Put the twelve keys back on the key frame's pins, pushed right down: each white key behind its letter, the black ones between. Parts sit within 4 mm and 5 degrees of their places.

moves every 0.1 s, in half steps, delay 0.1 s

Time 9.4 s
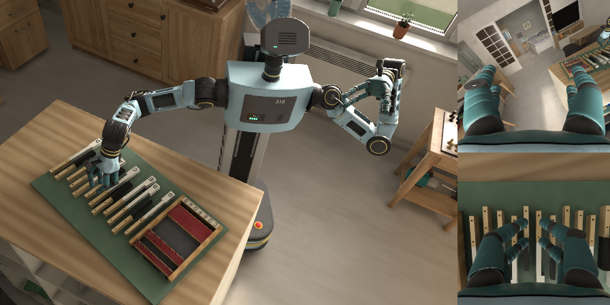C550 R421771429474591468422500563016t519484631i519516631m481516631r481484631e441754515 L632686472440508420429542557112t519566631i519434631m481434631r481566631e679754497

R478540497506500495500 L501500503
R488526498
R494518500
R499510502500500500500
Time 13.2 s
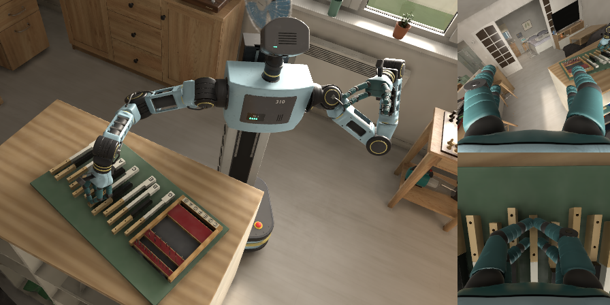C550 R416787428477593472422500563000t519493630i519506631m481511631r481488631e441755516 L632686471440508420429542557112t519566631i519434631m481434631r481566631e679754497

R520410489
R538406472
R569428448t500514493
R591456430
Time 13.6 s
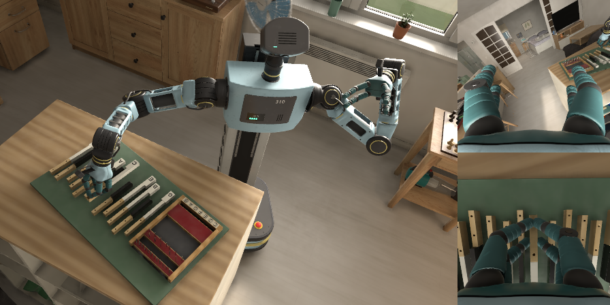C550 R418775426477593472422500563000t519493630i519506631m481511631r481488631e440751513 L632686472440508420429542557112t519566631i519434631m481434631r481566631e679754497

R607480418t500516491i500476484m500472484r500529484
R613492414t500518490i500473481m500469481r500531481
R615496414t500520488i500470478m500466478r500534478
R614498416501500498500e525332412
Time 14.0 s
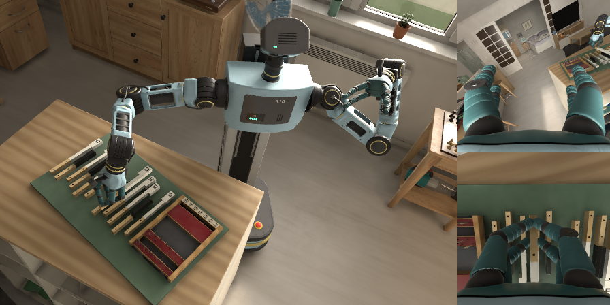C550 R431770416476593472422499563000t519493630i519506631m481511631r481488631e437736503 L632686471440508420429542557112t519566631i519434631m481434631r481566631e679754497

R614500416
R617500413
R620500410
R621500408499498497500
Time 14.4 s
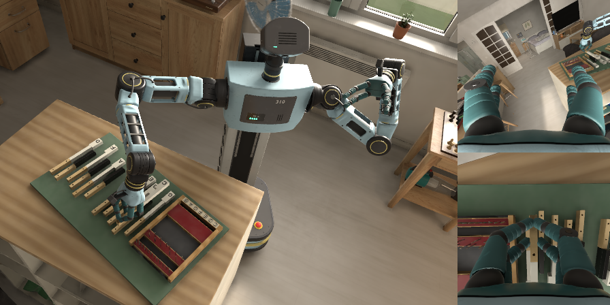C550 R447769402475593474423498564000t519493630i519506631m481511631r481488631e442710488 L632686472440508420429542557112t519566631i519434631m481434631r481566631e679754497

R621500408
R620502410
R620504411
R617508415499498497500
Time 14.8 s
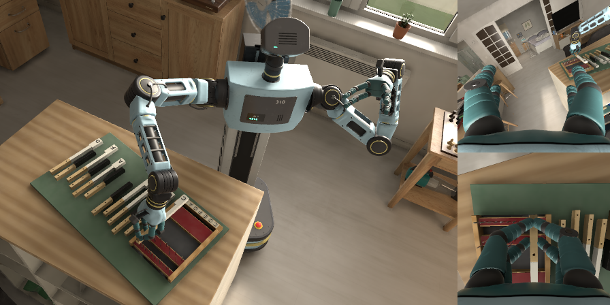C550 R468769386476593474423497563000t519493630i519506631m481511631r481489631e456700471 L632686471441508420429542557112t519566631i519434631m481434631r481566631e680754497

R603510423
R589512436e581526435
R567510452e557534451
R546508466e536536465
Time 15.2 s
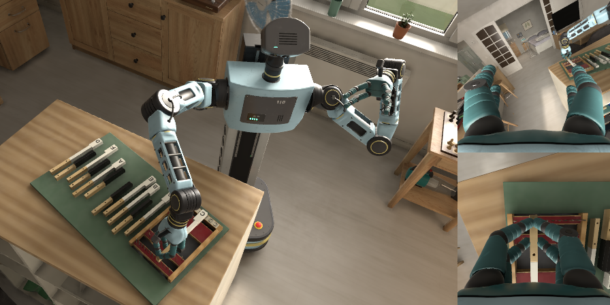C550 R485771373476594474422497563000t519493630i519506631m481511631r481489631e472701458 L632686471441508420429542557112t519566631i519434631m481434631r481566631e680754497

R525510481e519528479
R511512493t500517490i500473481m500469481r500531481e508520488
Rt500514493i500478487m500475486r500525487
hold
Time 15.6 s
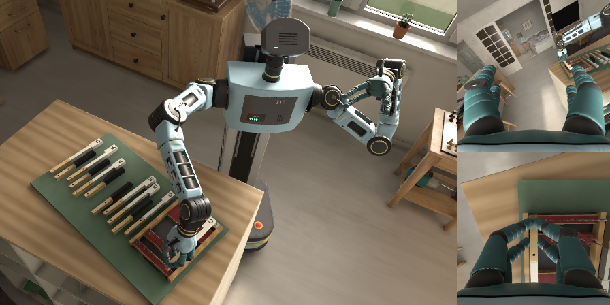C550 R491772369476594474422498563000t519493630i519506631m481511631r481488631e476706454 L632686471440508420429542557112t519566631i519434631m481434631r481566631e680754497

R499502502
Rr500526486
hold
hold
hold
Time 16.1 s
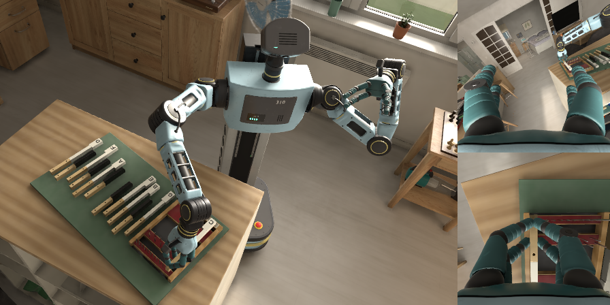C550 R491773369477593473422499563000t519493630i519506631m481511631r481488631e476706453 L632686471440508420429542557112t519566631i519434631m481434631r481566631e680754497

hold
R497502501
R497506501500502500500
R497510501
R497512503
R497514503
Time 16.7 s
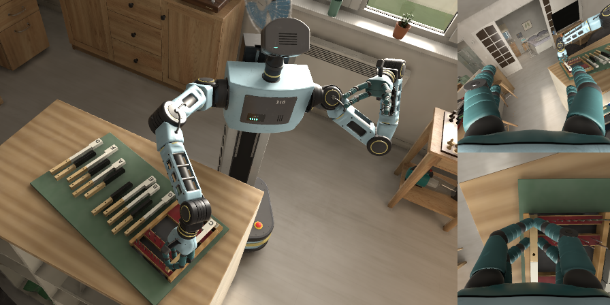C550 R491774368476594474423498563000t519493630i519506631m481511631r481488631e476707453 L632686471440508420429542557112t519566631i519434631m481434631r481566631e680754497

R497516503
R499516504497500501500
R498514506497500503500i500477486m500473485r500527485
Ri500479487m500474486r500526486
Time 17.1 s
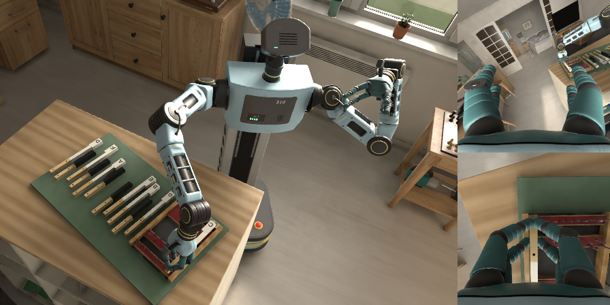C550 R490777368476593473423498563000t519493630i519506631m481511631r481488631e476707453 L632686471440508420429542557112t519566631i519434631m481434631r481566631e680754497

R498504506t500513493
Rt500516491i500476484m500472483r500529483
Rt500518490i500473482m500469481r500532481
Rt500520489i500470479m500466478r500534478
R499500504500500500500
Rt500515492i500476485m500473485r500527485
R499502504497500501500t500505498i500491496m500490496r500510496
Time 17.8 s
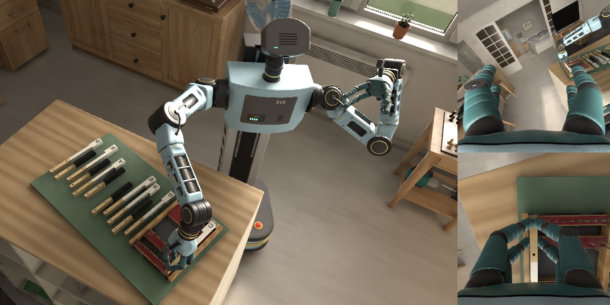C550 R491778369475593472423498563000t519493630i519506631m481511631r481488631e476707453 L632686471440508420429542557112t519566631i519434631m481434631r481566631e680754497

R499502504497500503500t500499500i500501500m500501500r500499500
Rt500497500i500504500m500503500r500497500
Rt500495500i500506500m500505500r500496500
R499500504t500493500i500509500m500506499r500495499
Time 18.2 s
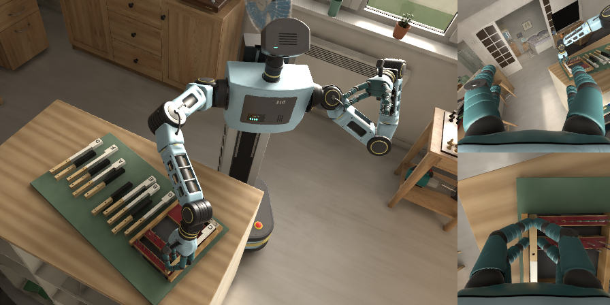C550 R490778369474592471423498563000t519492630i519506631m481512632r481486632e476707453 L632686471440508420429542557112t519566631i519434631m481434631r481566631e680754497

R499498504t500494501m500507500
R499486502r500500499
R497476503m500501500r500502500
R482478505501500496500t500499500m500498500
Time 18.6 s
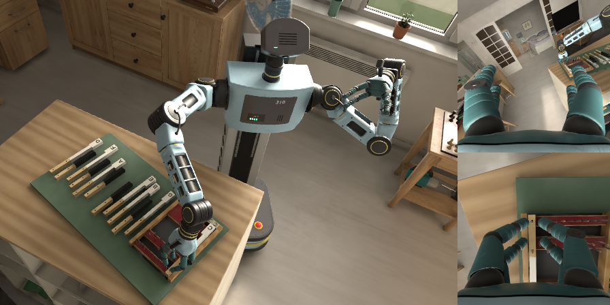C550 R490778369474592471423498563014t519485631i519515631m481519631r481481631e476707453 L632686471440508420429542557112t519566631i519434631m481434631r481566631e680754497

R468488509502498492500m500497500
R468504509
R477516506502498494500
R491520503
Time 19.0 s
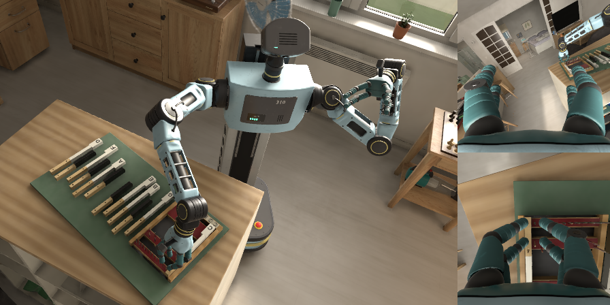C550 R487775370476593471422500563016t519484631i519516631m481517631r481483631e473706455 L632686472440508420429542557112t519566631i519434631m481434631r481566631e680754497

R497516501
R501510503
hold
hold
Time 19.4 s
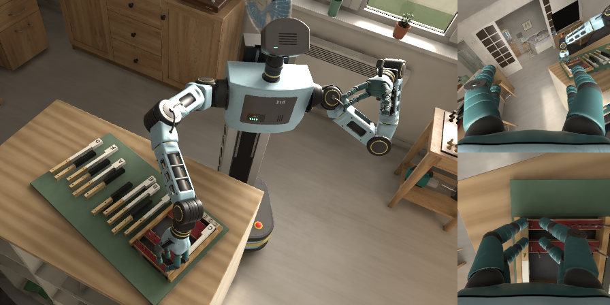C550 R486778370478593472422500563016t519484631i519516631m481517631r481484631e472707455 L632686471440508420429542557112t519566631i519434631m481434631r481566631e680754497

hold
hold
R496484507496500505500
R488466513491500510500
R468456530480500517500e459468538
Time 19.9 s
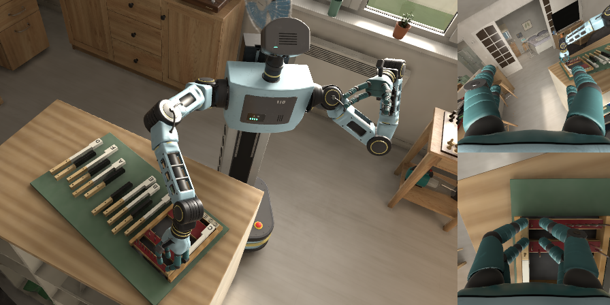C550 R486778370477593471422500563016t519484631i519516631m481517631r481484631e472707455 L632686471440508420429542557112t519566631i519434631m481434631r481566631e680754497

R447458549475500521500e438466558
R424472571470500524500e417476577
R407484582470500524500e409488589
R399494590475500519500e405508598
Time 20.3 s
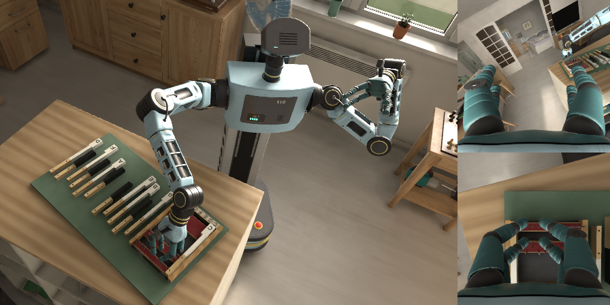C550 R481772374470588462422500563016t519484631i519516631m481517631r481484631e464702463 L632686471440508420429542557112t519566631i519434631m481434631r481566631e679754497

R394498591481502515500e405528604
R392500590489502509500e407552611
R389500589
R387502588505502497500
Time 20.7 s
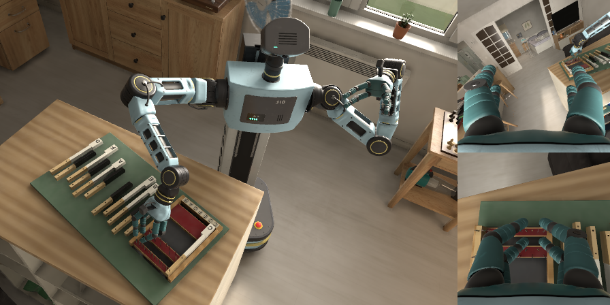C550 R465771387461578451422501562016t519484631i519516631m481516631r481484631e448705480 L632686472440508420429542557112t519566631i519434631m481434631r481566631e679754497

R387504586513502492500
R390506583521500486500e466682596
R391510581527500481500e491668570
R391518581529500480500
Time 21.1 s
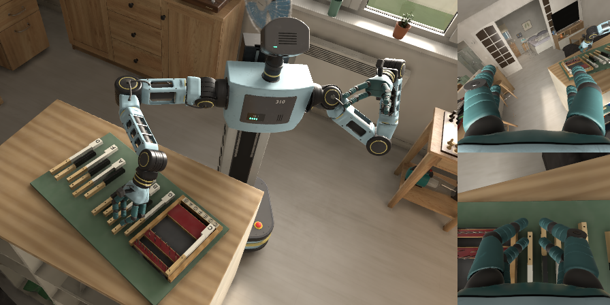C550 R445770402463580453422501563016t519484631i519516631m481516631r481484631e437727499 L632686472440508420430542557112t519566631i519434631m481434631r481566631e679754496

R391528581529502480500
R404534573526502483500
R420538561521502486500
R442536547516500490500
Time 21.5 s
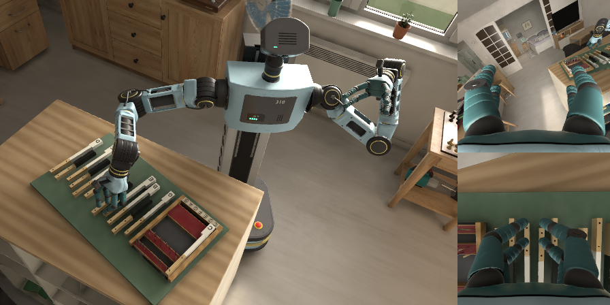C550 R431773412472589463422501562016t519484631i519516631m481516631r481484631e438745507 L632686471440508420429542557112t519566631i519434631m481434631r481566631e680754497

R458530533513500493500
R475522519
R488516511
R496510505
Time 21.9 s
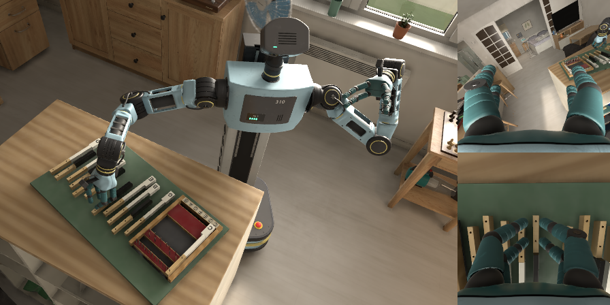C550 R421779420478593471422501562016t519484631i519516631m481516631r481484631e439749509 L632686471440508420429542557112t519566631i519434631m481434631r481566631e680754497

hold
hold
hold
R499508502
R499518504
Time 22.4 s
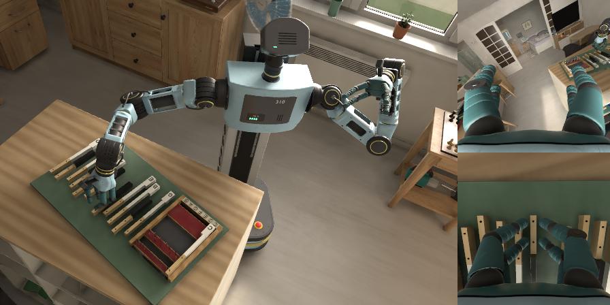C550 R421780420478593472422500563016t519484631i519516631m481516631r481484631e439749509 L632686471440508420429542557112t519566631i519434631m481434631r481566631e680754497

R499526504
R499528502
R501522503
R501516503
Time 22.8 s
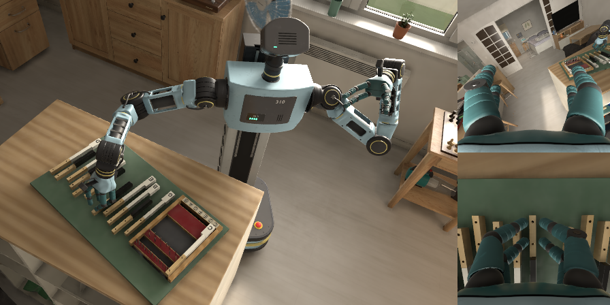C550 R420784420478593472422500563016t519484631i519516631m481516631r481484631e439750510 L632686471440508420429542557112t519566631i519434631m481434631r481566631e679754497

R496508505498504499500
R493504508498506499500
R494502506
R499504504500504500500
